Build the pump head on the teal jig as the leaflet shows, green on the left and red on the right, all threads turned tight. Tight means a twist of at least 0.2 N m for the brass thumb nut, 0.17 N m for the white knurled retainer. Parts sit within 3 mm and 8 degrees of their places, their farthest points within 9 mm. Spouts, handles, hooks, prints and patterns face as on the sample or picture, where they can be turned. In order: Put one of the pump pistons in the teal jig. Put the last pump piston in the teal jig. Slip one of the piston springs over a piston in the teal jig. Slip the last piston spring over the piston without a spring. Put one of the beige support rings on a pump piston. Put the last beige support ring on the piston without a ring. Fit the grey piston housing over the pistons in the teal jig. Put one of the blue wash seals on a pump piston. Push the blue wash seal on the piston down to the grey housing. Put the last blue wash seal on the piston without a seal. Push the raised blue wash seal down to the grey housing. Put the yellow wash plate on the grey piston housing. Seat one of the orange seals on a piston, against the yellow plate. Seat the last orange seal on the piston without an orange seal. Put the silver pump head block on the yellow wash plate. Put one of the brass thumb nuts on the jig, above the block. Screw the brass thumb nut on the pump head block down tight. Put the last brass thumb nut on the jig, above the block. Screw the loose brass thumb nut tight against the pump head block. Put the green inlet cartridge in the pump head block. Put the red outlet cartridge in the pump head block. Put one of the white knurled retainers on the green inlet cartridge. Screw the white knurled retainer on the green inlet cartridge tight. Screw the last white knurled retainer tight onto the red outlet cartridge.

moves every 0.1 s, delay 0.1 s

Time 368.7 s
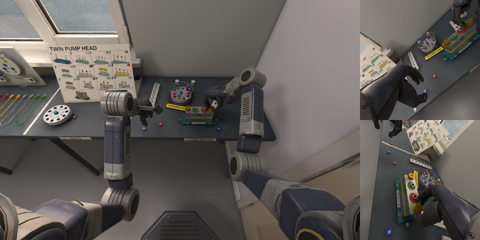C552 R540635374499600500421500562025t515527624i523567626m506567625r490540565l478539559e554617293 L466626350500600500487500401031t515476624i524430625m506430625r490460566l478461559e456630271 E500552

hold
R500500499t500503500i500496500m500497500r500500501
Rt500505500i500494500m500495500
R499500499500503499500t500505500m500495500
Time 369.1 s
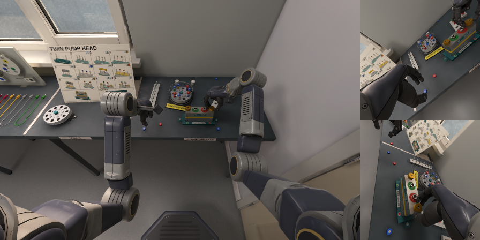C552 R540635374499600500421500562021t515528625i523564626m506565625r491540566l479539559e554617293 L466626350500600500487500401031t515476624i524430625m506430625r490460566l478461559e456630271 E500552

R499500499500520499500t500501500i500499500m500499500
R500500499500538500500t501505499i500498499m500498499r500501499
R500500498500548500500t502510497i499496498m500496498r500500497l500501498
R500499499500550500500t502513496i499494498m500494497l501500497
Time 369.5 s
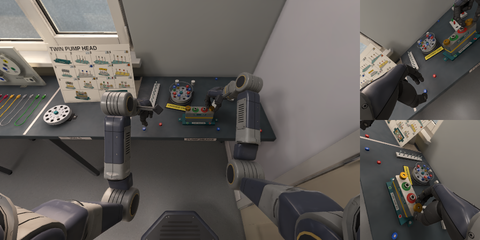C552 R540635374500600499459501591019t514530624i524563625m506564626r491540565l479539559e549622286 L466626350500600500487500401031t515476624i524430625m506430625r490460566l478461559e456630271 E500552

R499499499500550500500r500500497l501500497
R499499499501550500500t502510497r500500497l501500498
R500499499501550499500l500500498
R500499499500550499500r499500497l500500498
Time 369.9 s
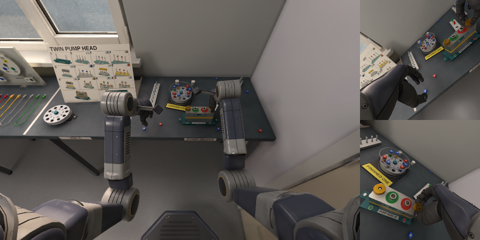C552 R540635374499600500523500597018t515530624i524563625m506564625r491540562l479539556e544624282 L466626350500600500487500401031t515476624i524430625m506430625r490460566l478461559e456630271 E500552

R500499500500551500500
R500498499500551500500r500500497l500501498
R500498499500550500500
R500499499500548500500
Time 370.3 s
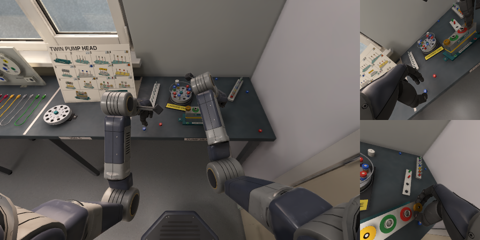C552 R540635374499600500588500547019t514530624i524563625m506564625r490540558l479540553e533615290 L466626350500600500487500401031t515476624i524430625m506430625r490460566l478461559e456630271 E500552

R500498498500532499500t503511497r500501499l500501498
hold
R501498498
Rt505511498r499501499l500501499
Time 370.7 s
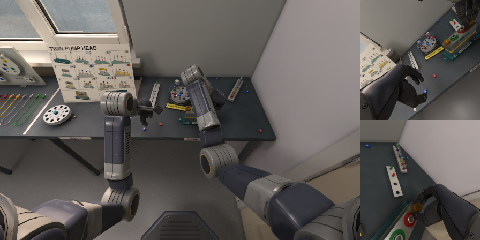C552 R540635374501600500598499521019t513530624i524563625m506564625r491540557l478541551e530609295 L466626350500600500487500401031t515476624i524430625m506430625r490460566l478461559e456630270 E500552

Rt504509498i499495499m500495498
Rt501503499i500498499m500498499r500501500
R501499499500497501500t499499500i500501500m500501500r501499501l500499501
R501499499500481501500t499498500i500502500m500502500
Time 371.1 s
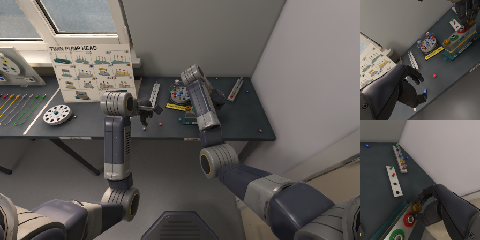C552 R540635374500600500597500522020t513529624i525564625m507565625r490541557l478542551e530609295 L466626350500600500487500401031t515476624i524430625m506430625r490460566l478461559e456630271 E500552

R501499499500461501500t500498500m500502500
R501499498501452500500
R500499499501450500500
R500500499500450500500
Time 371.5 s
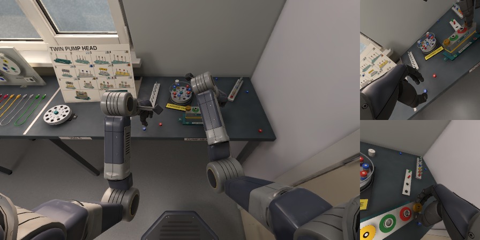C552 R540635374500600500564500577024t513527624i525566626m507567625r491540558l478541552e537620286 L466626350500600500487500401031t515476624i524430625m506430625r490460566l478461559e456630271 E500552

R500500499500450500500i499501500r500500501
R500500499500450500500t501500500r500499502l501499503
R501499499500450500500l501499504
R501499499500450501500r499501504l500499503
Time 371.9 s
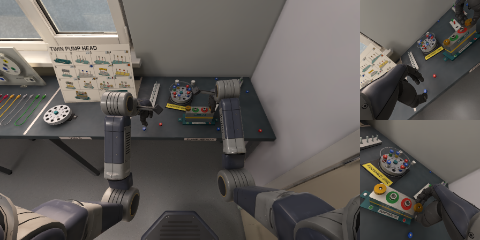C552 R540635374501600499494501600025t514527624i524566626m507567625r491539559l479540554e546624283 L466626350500600500487500401031t515476624i524430625m506430625r490460566l478461559e456630271 E500552

R501499500500450501500r499501504
R500500499500449501500t501500500l500500502
R500499499500452501500t501503500i500496500m500497500r500500504l501500504
R500499499501469500500t501504500i500494500m500495500
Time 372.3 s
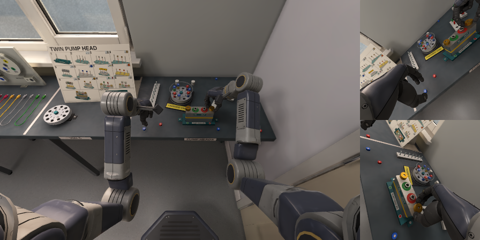C552 R540635374500600499428500570024t515527624i524566626m507566625r490540564l478539557e553618291 L466626350500600500487500401031t515476624i524430625m506430625r490460566l478461559e456630271 E500552

R500499499501491500500t500499500i500494500m500495500
R500499498500517500500t500499500i500499500m500495500
R500500498499538500500t500505499i499497499m500499499e484514480
R500500498500548500500t501511498i499496498m499497498r500500498l500500498
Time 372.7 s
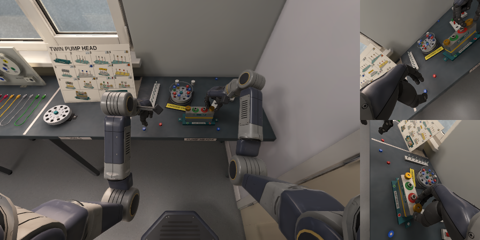C552 R540635374500600500442500581021t515527624i524563626m507564626r490540566l479539559e551620288 L466626350500600500487500401031t515476624i524430625m506430625r490460566l478461559e456630271 E500552

R501500499500551500500t501513497i499493498m499494497r500500497
R501499499500551500500t502511497m499492497l501500497
R501499500500550500500r500500497
R501499500500550500500t506509498r500500497l501500498
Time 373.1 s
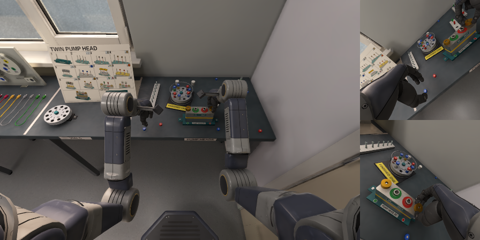C552 R540635374499600500504500600018t511530624i524561626m506565626r490540563l479539557e545624282 L466626350500600500487500401031t515476624i524430625m506430625r490460566l478461559e456630271 E500552

R501499499500551499500t507510498r500500497l500500498
R503500498500551499500
R504500497500551499500t503509498i499497499r500500497l500500498
R503499497499552500500
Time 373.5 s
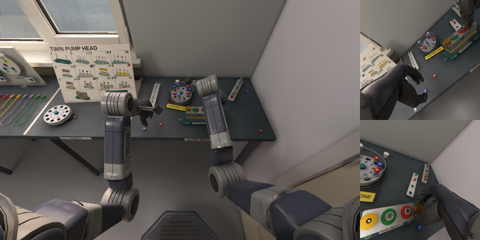C552 R539635374499600501577500564017t515530624i524559625m506566626r490540560l479540554e535618287 L466626350500600500487500401031t515476624i524430625m506430625r490460566l478461559e456630270 E500552

R503499497499549500500r500501497l500501498
R502499496499532500500
R501499496499513500500
Rr499501499l500501499
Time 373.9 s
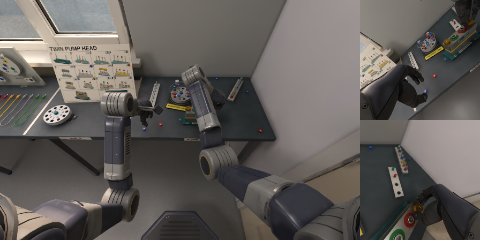C552 R540635374500600501598500521018t514530624i524560625m506565626r491541557l479540552e529609294 L466626350500600500487500401031t515476624i524430625m506430625r490460566l478461559e456630270 E500552

R501500496
R500499498500500500500
Rt503510497r500502499
hold
hold
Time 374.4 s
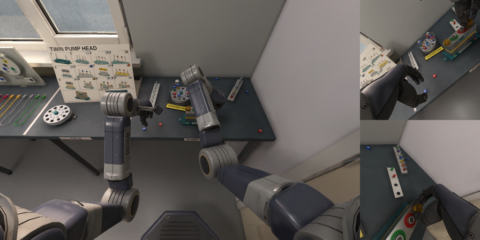C552 R540635375501600502598499521018t514530624i524560625m506565626r490543556l478541551e529609295 L466626350500600500487500401031t515476624i524430625m506430625r490460566l478461559e456630270 E500552

R500499499500500500500
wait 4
R500499499500500500500
hold
hold
hold
R501499497499500500500t502506499i499498499m500495498
R501500495498497501500t500501500i500499500m500499500
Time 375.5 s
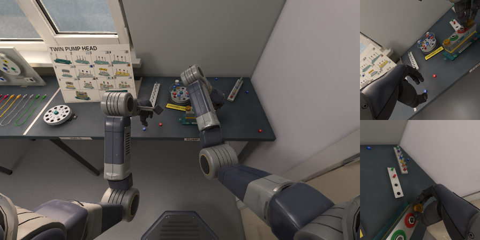C552 R540635375501600502598499522017t514530624i524560625m506565626r490543556l478541551e529609295 L466626350500600500487500401031t515476624i524430625m506430625r490460566l478461559e456630271 E500552

R501500496499482501500t500499500i500501500m500501500
R501500496499465500500t500497500i500502500m500502500
R501500496500457500500t500496500i500503500m500504500
R501500498500455500500t500496500i500506500m500504500r500499501l500499501
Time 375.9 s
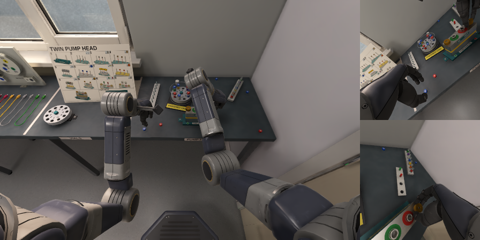C552 R540635374500600500588500547021t515528624i525563626m506566626r490543556l478541551e532615290 L466626350500600500487500401031t515476624i524430625m506430625r490460566l478461559e456630270 E500552

R501500499500455500500t500498500i499507499r500499502l501498503
R500500499500455500500t500499500m500500499r500498506l500498505
R500499499501455500500i499502500r500499504
R500499499501455500500r500497504l500500502
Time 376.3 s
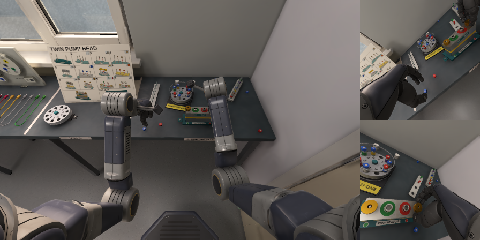C552 R540635374500600499532501595030t515525624i524570625m506570625r490541560l478539555e542624282 L466626350500600500487500401031t515476624i524430625m506430625r490460566l478461559e456630271 E500552

R501499499500455500500i500499500r500498503l501500502
R501499499500459500500i500499500r500499503
R500499499501474501500
Rr500501502l500500502
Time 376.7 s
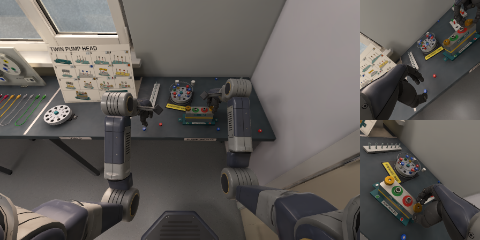C552 R540635374500600500476500597030t514525624i524570625m506569625r490539563l479539557e547623284 L466626350500600500487500401031t515476624i524430625m506430625r490460566l478461559e456630271 E500552

hold
hold
Rr500500501
hold
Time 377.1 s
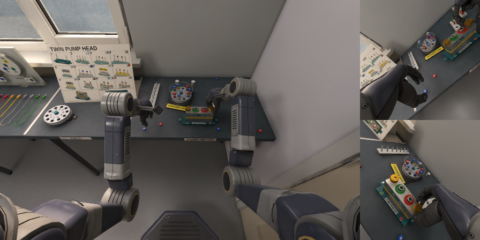C552 R540635374499600500468499595030t514525624i524569625m506569625r490540566l479539559e548623284 L466626350500600500487500401031t515476624i524430625m506430625r490460566l478461559e456630271 E500552

R500500499t501505500i500495500m500495500
hold
R499500498i500495500m500495500
Rt500499500i500495500m500495500
R499500499i500495500m501500500
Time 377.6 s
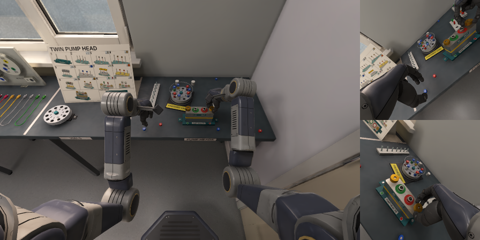C552 R540635374499600500468499595022t515528624i524564626m506565626r490540566l479539559e548623284 L466626350500600500487500401031t515476624i524430625m506430625r490460566l478461559e456630271 E500552

Rt500506499i500497499m500497499
Rt502520494i498492497m500491496r500501498l500500498
Rt503531488i498487494m499485493r500500497l501500497
Rt502523492i498489496m499488495r500500497
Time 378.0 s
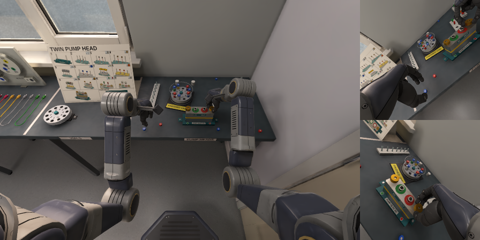C552 R539635374499600500468500595018t515530624i524562625m506564625r490540565l478539558e548623284 L466626350500600500487500401031t515476624i524430625m506430625r490460566l478461559e456630271 E500552

Rt502523492m499487494r500500497l501501497
Rr500500497
Rm500487495r500500497l500500498
Rr500500497l500500498
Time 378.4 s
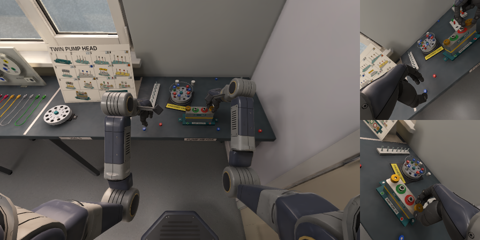C552 R539635374499600500468500595017t515530624i524561625m506564625r490540561l479540555e548623284 L466626350500600500487500401031t515476624i524430625m506430625r490460566l478461559e456630271 E500552

hold
Rr500501497l500501498
R501498499
hold
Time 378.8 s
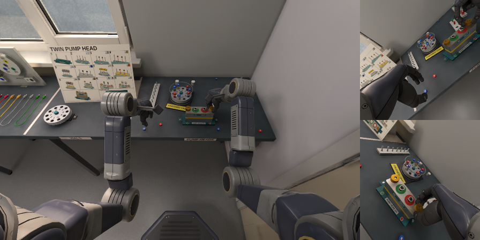C552 R539635374499600500468500595017t515530624i524561625m506564625r491541557l479541552e548623284 L466626350500600500487500401031t515476624i524430625m506430625r490460566l478461559e456630271 E500552

Rr499501499l500501499
hold
Rt502526490i498488496m499486494r499501499
Rt503531487i498486495m499483492r500502499
Rt503532486i498485494m499482492
hold
R501498499500505500500
R501498499500509500500
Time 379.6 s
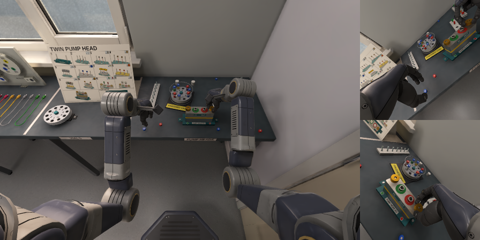C552 R540635374499600500471500596016t515531624i525560624m506564625r490543556l478542551e548623284 L466626350500600500487500401031t515476624i524430625m506430625r490460566l478461559e456630271 E500552

R501498500500511499500
R501498500500512500500
R501498499500512500500
R501498500500512500500
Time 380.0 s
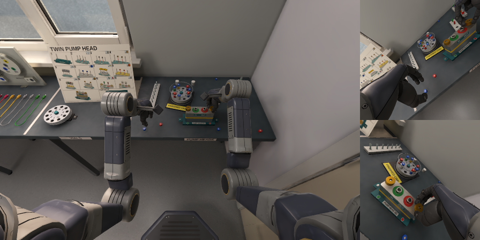C552 R540635374499600500485500599016t513531624i525560624m506564626r490543556l478542551e546624283 L466626350500600500487500401031t515476624i524430625m506430625r490460566l478461559e456630271 E500552

R502498500500513500500
R503498500500513500500t507532486i496488496m499481491
R503498500500512500500
R504498499500512500500t510532486i496487495
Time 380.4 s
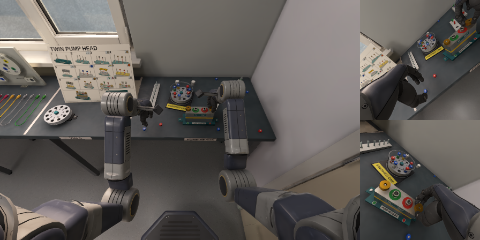C552 R540635374499600500502500600016t510531623i524560625m507564626r490543556l478542551e545624282 L466626350500600500487500401031t515476624i524430625m506430625r490460566l478461559e456630271 E500552

R505498499500513499500
R505498499500513499500
R506498499500513500500
R506498498500513500500t512532486
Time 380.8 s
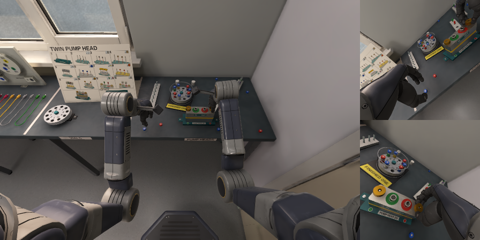C552 R540635374499600500521500598016t510531623i524560625m507564626r490543556l478542551e543624282 L466626350500600500487500401031t515476624i524430625m506430625r490460566l478461559e456630271 E500552

R507499498500513499500
R507499498500512499500
R506498497500508500500
Rt512533486i497484494
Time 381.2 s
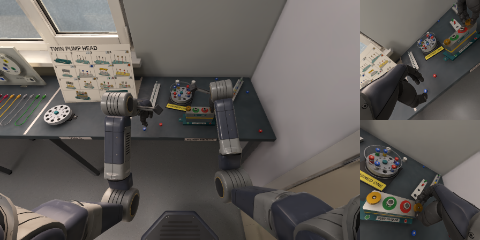C552 R540635374499600501534500594016t511531624i524561625m507564625r490543556l478542551e542624282 L466626350500600500487500401031t515476624i524430625m506430625r490460566l478461559e456630271 E500552

R506499498
hold
Rt510525490i496488495m499486493
R504499499t503509498i498496499m499495498
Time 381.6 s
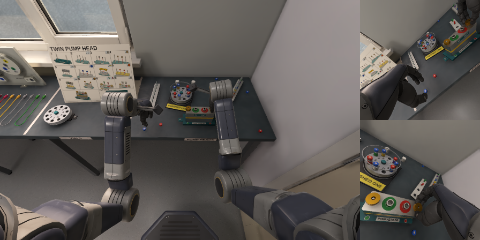C552 R540635374499600501534500594016t512531624i525561625m507564625r490543556l478542551e542624282 L466626350500600500487500401031t515476624i524430625m506430625r490460566l478461559e456630271 E500552

R502499500t500499500i500501500m500501500
Rt500498500i500502500m500502500
Rt500498500i500503500m500504500
Rt500497500i500504500m500505500
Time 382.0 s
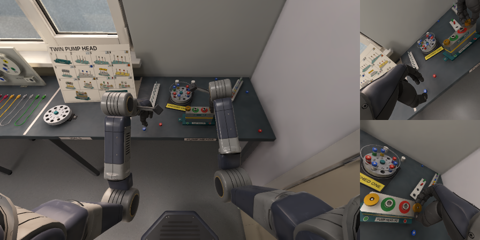C552 R540635374500600501535500594022t512528624i525564625m507565625r490543556l478542551e541623282 L466626350500600500487500401031t515476624i524430625m506430625r490460566l478461559e456630271 E500552

Rt502495500i499506500r500498504l500500503
Rt503497500i499504500r500499503l500499503
Rr500498507l501498506
Rm499500500r500499504
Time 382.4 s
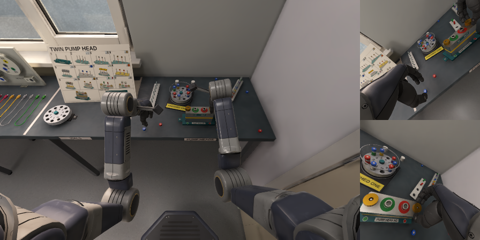C552 R540635374500600500536500593030t514524624i524569625m507570625r490542559l478541554e541623282 L466626350500600500487500401031t515476624i524430625m506430625r490460566l478461559e456630271 E500552

Ri499500500r500500504l500500503
Rr500500502l500500502
R499499499r500500502
hold
Rr500500502l500500501
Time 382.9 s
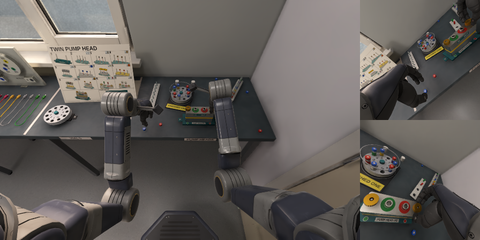C552 R540635374500600500536500593031t514524624i523569625m506570625r490541565l478540559e541623282 L466626350500600500487500401031t515476624i524430625m506430625r490460566l478461559e456630271 E500552

Rr500499501
hold
R500500499500490500500
R500500499500472500500
R501500498500459500500
